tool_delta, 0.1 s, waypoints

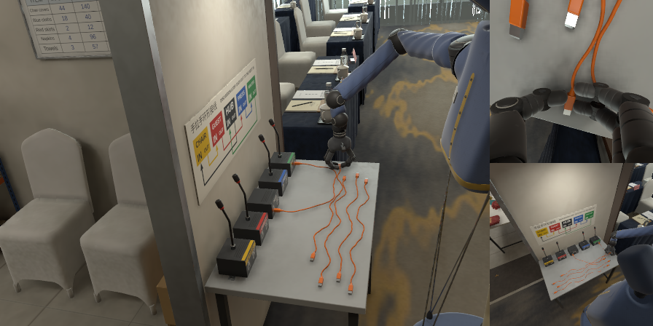R 360 1080 2004, 0 100 7, -100 0 0, 8, tips 0 -17 159, 15 13 161, -15 14 161. Base. Camera 1085, -5 45 89, 99 10 0

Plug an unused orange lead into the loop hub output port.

R500500500500500500492t500500500i500497500m500498499 B500501500
